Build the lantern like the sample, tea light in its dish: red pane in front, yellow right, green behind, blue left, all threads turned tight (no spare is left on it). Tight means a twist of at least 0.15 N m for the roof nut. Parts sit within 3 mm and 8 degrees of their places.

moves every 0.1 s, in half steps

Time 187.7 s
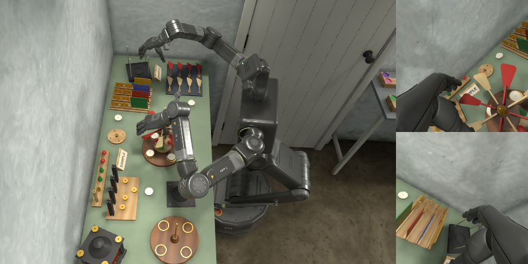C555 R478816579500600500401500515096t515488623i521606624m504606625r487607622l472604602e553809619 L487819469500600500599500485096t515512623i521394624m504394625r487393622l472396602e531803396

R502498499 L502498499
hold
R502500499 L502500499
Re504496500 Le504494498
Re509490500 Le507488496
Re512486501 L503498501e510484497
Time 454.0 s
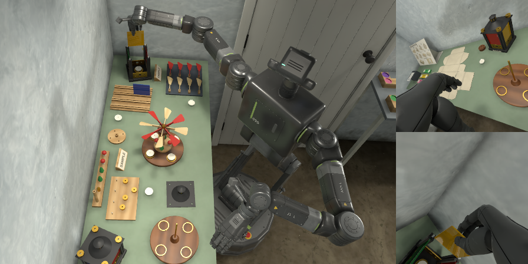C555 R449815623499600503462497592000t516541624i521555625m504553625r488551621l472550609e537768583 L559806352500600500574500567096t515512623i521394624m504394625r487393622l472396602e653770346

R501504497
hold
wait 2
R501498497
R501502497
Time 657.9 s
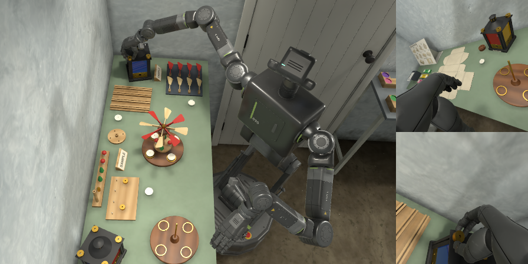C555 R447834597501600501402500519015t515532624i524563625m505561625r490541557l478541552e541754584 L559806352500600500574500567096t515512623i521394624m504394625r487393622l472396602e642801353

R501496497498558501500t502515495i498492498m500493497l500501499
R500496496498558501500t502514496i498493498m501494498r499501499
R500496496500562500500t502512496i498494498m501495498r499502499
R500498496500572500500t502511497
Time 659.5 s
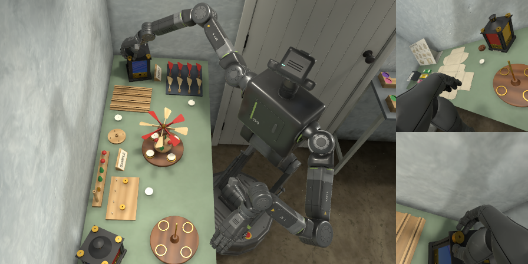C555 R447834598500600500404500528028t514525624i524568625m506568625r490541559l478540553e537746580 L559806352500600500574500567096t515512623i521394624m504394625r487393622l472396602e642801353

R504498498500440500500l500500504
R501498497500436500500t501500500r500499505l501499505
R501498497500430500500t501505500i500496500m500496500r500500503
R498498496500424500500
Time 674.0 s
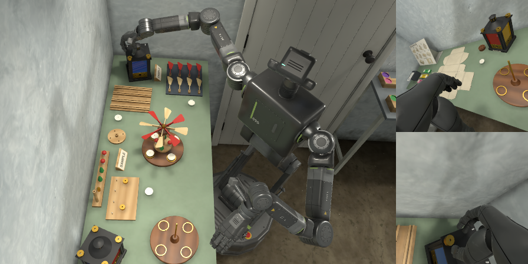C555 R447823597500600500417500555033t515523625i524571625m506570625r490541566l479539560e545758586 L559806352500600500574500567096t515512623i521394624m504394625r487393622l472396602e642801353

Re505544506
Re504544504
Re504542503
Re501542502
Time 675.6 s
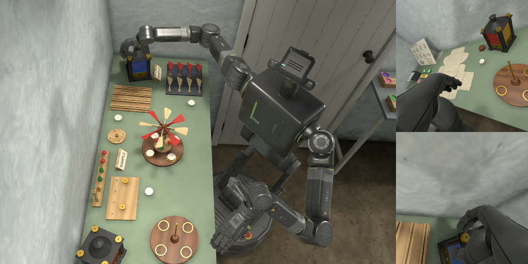C555 R448825583500600500413500550036t515521625i524572625m506572625r490541566l479539560e547779587 L559806352500600500574500567096t515512623i521394624m504394625r487393622l472396602e642801353

R505514390500484500500
R505514384500484500500
R506516383500484500500
R506516383500484500500
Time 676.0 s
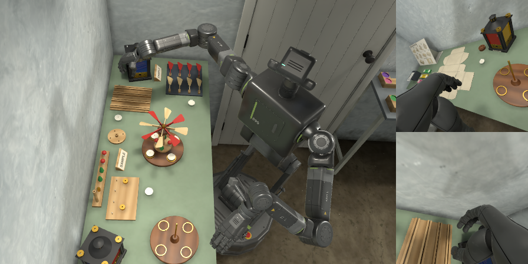C555 R449828563500600501409500541036t515521625i524572625m506572625r490541566l479539560e544779585 L559806352500600500574500567096t515512623i521394624m504394625r487393622l472396602e642801353

R508516386500484500500e466492486
R506516383499484498500e460492482
R506516383499484498500
R507516385500484500500
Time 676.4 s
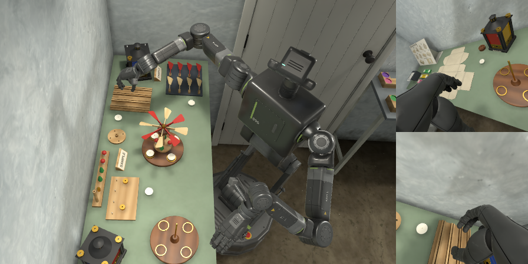C555 R450832537500600501405500530036t515521625i524572625m506572625r490541566l479539560e535776582 L559806352500600500574500567096t515512623i521394624m504394625r487393622l472396602e642801353

R507516385500484500500
R505516386498484501500
R507516385498482501500
R507516385500482500500
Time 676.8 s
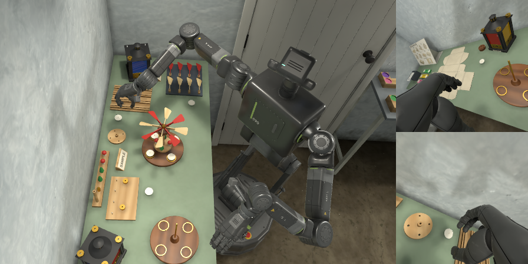C555 R451836514500600501402500518036t515521625i524572625m506572625r490541566l479539560e523771574 L559807352500600500574500567096t515512623i521394624m504394625r487393622l472396602e642801353

R508514386500482500500
R507514385500484500500
R508516386500486500500
R507516385498486501500
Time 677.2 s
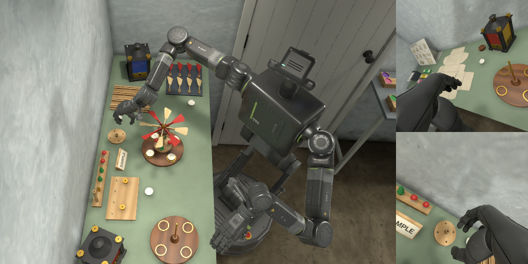C555 R453840491500600501400500508036t515521625i524572625m506572625r490541566l479539560e510766560 L559807352500600500574500567096t515512623i521394624m504394625r487393622l472396602e642801353

R507516385498486501500
R508514386500484500500
R508514386500484500500
R508514386498486501500e462496405
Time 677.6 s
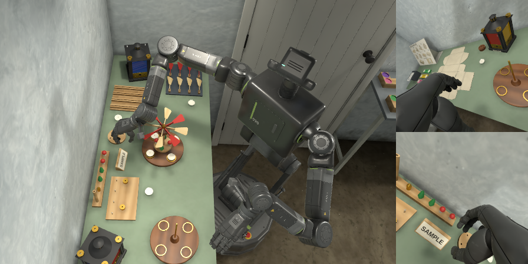C555 R454844468500600501400500497036t515521625i524572625m506572625r490541566l479539560e499765542 L559807352500600500574500567096t515512623i521394624m504394625r487393622l472396602e642801353

R509516388498486501500e469498402
R509514388500484500500e474502399
R509514388500484500500e481508400
R509514388498484501500e488512403
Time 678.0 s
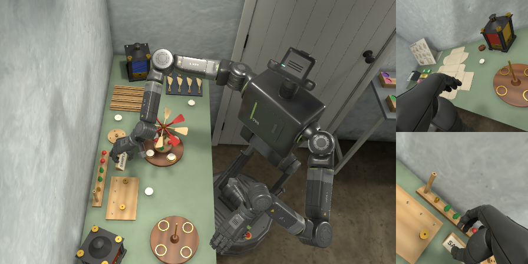C555 R455847445500600501401500486036t515521625i524572625m506572625r490541566l479539560e494765522 L559807352500600500574500567096t515512623i521394624m504394625r487393622l472396602e642801354

R508516386498484501500e494514403
R509516388500484500500e500518402
R508516386500484500500e507518403
R508520391498482501500e513522404
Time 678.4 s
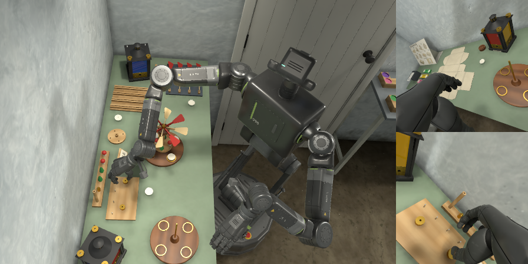C555 R456851421501600501403501475036t515521625i524572625m506572625r490541566l479539560e494769501 L559807352500600500574500567096t515512623i521394624m504394625r487393622l472396602e642801353

R507528394498482501500
R508532404498486501500
R507540420498490501500
R504542449
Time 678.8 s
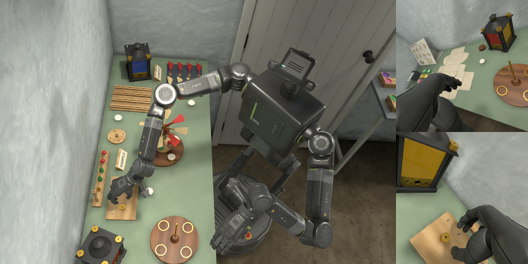C555 R458859403501600500406501466036t515521625i524572625m506572625r490541566l479539560e498776483 L559807352500600500574500567096t515512623i521394624m504394625r487393622l472396602e642801353

R500536473
R499520494
hold
hold
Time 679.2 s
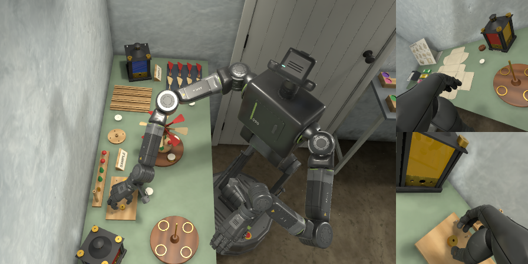C555 R458863401500600500406500466036t515521625i524572625m506572625r490541566l479539560e501780479 L559807352500600500574500567096t515512623i521394624m504394625r487393622l472396602e642801353

R501498502
hold
R501504502
R500514504
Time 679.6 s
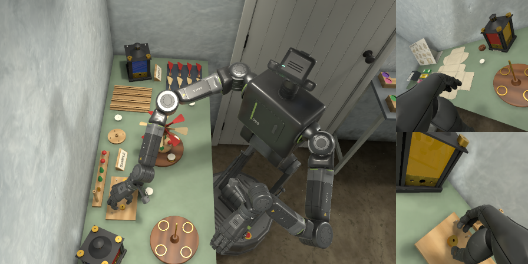C555 R458864401500600500406500466036t515521625i524572625m506572625r490541566l479539560e501781479 L559807352500600500574500567096t515512623i521394624m504394625r487393622l472396602e642801353

R500524504501498502500
R500526504
R501524502500500500500t500506500i500495500m500495500
R501522502
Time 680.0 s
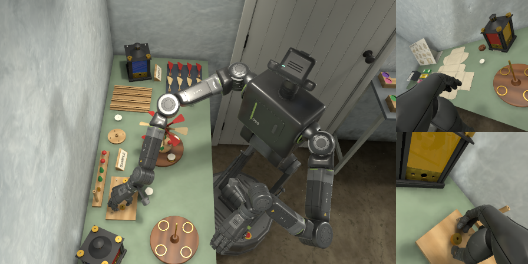C555 R457869401500600500406500465032t515524625i524570625m506570625r490541566l479539560e502784478 L559807352500600500574500567096t515512623i521394624m504394625r487393622l472396602e642801353

R501516502t500506500i500495500
R501508502t500505500i500495500m500495500
Rt500505500i500495500
Rt500505500i500495500m500495500
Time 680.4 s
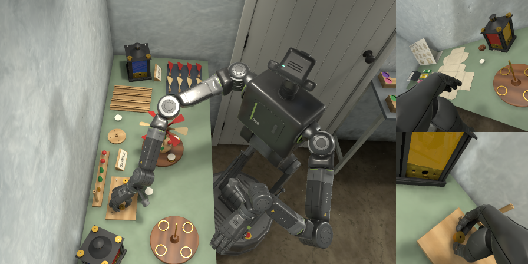C555 R457871401500600500406500465020t515529625i524564625m506565625r490541566l479539560e503786477 L559807352500600500574500567096t515512623i521394624m504394625r487393622l472396602e642801353

Rt500500499i500495500m500495500
Rt500502499i500499500m500499500
Rt501508498i499498499m500499499r500500499l500501499
Rt501515496i499497498m500498498r500500497l501500498
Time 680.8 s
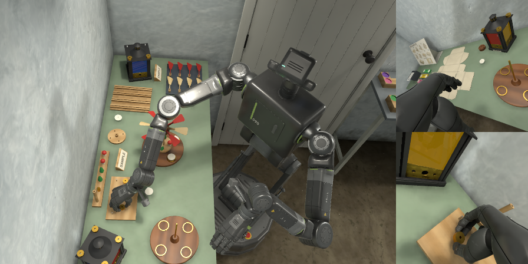C555 R457871401500600500406500465019t515530624i524564626m506564625r490541565l479539559e503786477 L559807352500600500574500567096t515512623i521394624m504394625r487393622l472396602e642801353

Rt501515496i499494498m500495498l501500497
Ri499493498m500494498r500500497l501501497
Rt501511497i499492498r500500497l501500497
R500496504r500500497l500500498
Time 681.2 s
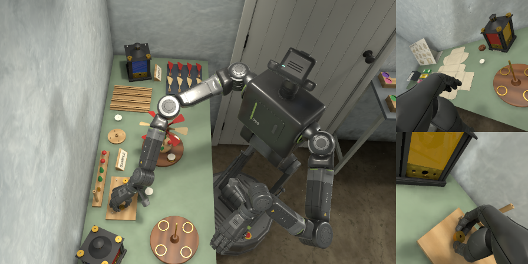C555 R457871401500600500406500465017t515532624i524564625m506564625r490541562l479539555e503786477 L559807352500600500574500567096t515512623i521394624m504394625r487393622l472396602e642801353

R501496506t501512497r500500497l500500498
hold
Rr500501497l500501498
R499498503
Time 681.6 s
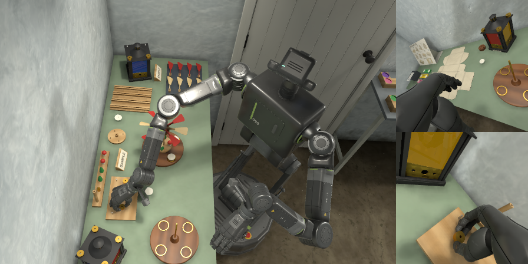C555 R457871401500600500406500465017t515531624i524563625m506563625r490541558l479540553e502786477 L559807352500600500574500567096t515512623i521394624m504394625r487393622l472396602e642801353

Re502494495
Rr499501498l500501499
hold
R503496501
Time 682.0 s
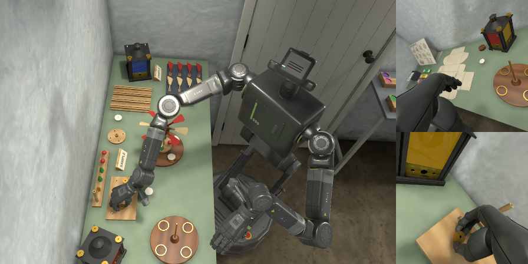C555 R457871402500600500406500465017t515531624i524563625m506563625r490542557l478541552e502785477 L559807352500600500574500567096t515512623i521394624m504394625r487393622l472396602e642801353

R501488502r500501499l500501499
R501476502
R502460504
R502444508
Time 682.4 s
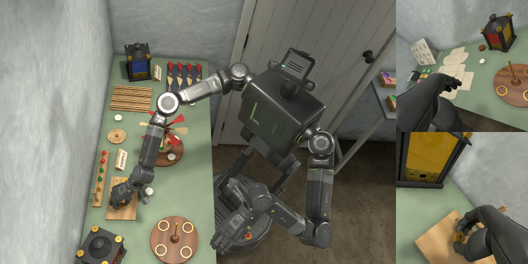C555 R457866402500600500406500466017t515531624i524563625m506563625r490543556l478542551e501782478 L559807352500600500574500567096t515512623i521394624m504394625r487393622l472396602e642801353

R497426526
R496418549
R492424578500504500500e470442584
R489438599500506500500e474450596
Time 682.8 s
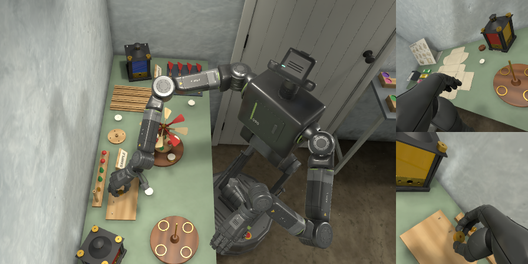C555 R456851413499600500406499467017t515531624i524563625m506563625r490543556l478542551e496772490 L559807352500600500574500567096t515512623i521394624m504394625r487393622l472396602e642801353

R487456614500508500500e481460606
R487470616502508499500e489474604
R487476616501506497500e497478606
R486478619502506499500e504480606
